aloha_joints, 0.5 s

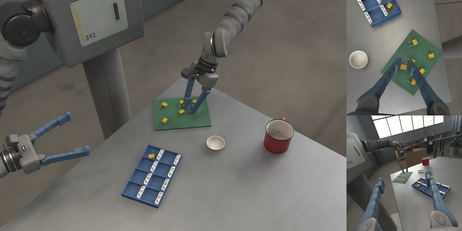R joints 1 40 16 110 -87 108 -93, 394 -250 201, 4 100 -7, 100 -4 -8, 124. L joints 88 59 -104 128 -107 66 -45, 388 142 52, -2 -41 -91, -100 5 0, 16. Camera 1101 -354 978, -57 35 -74, 56 83 -5
[1.538, 1.029, -1.814, 2.233, -1.876, 1.151, -0.786, 0.13, 0.025, 0.691, 0.281, 1.912, -1.519, 1.892, -1.630, 1.00]

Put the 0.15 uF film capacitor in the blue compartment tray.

[1.522, 0.677, -1.745, 2.031, -1.902, 1.135, -0.553, 0.07, 0.025, 0.691, 0.281, 1.911, -1.519, 1.892, -1.630, 1.00]
